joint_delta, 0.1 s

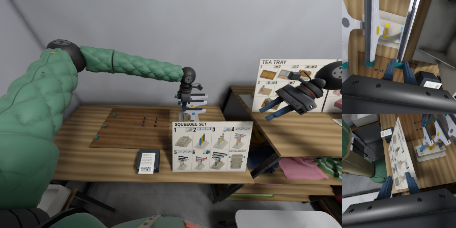R joints 112 86 -105 128 -54 72 123, 532 -350 376, -5 62 -79, 100 9 0, 36. L joints 100 27 -106 107 95 -76 -6, 705 -16 236, 0 0 -100, -100 -9 0, 22. Torso joints 693. Base. Camera 145 4 697, 73 8 -68, 11 -99 0

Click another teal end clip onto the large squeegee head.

L496499498500496502501478 B500500500
